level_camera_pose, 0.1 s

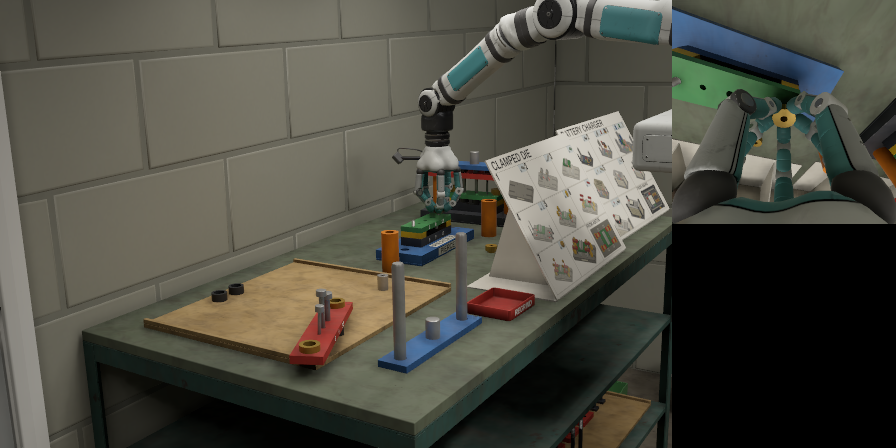R 230 451 2016, 0 100 -1, 94 0 34, 21, tips 0 -18 145, 17 -4 146, 11 16 146, -11 15 145, -17 -7 146. Base. Camera 544, -1 23 97, 100 4 0
R558613754500600499594500534021t500500500i500500500m500500500r500500500l500500500 B500500500

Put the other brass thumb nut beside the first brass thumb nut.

R558613754500600500570500571007t500513493i481504489m488484489r510487491l518510488
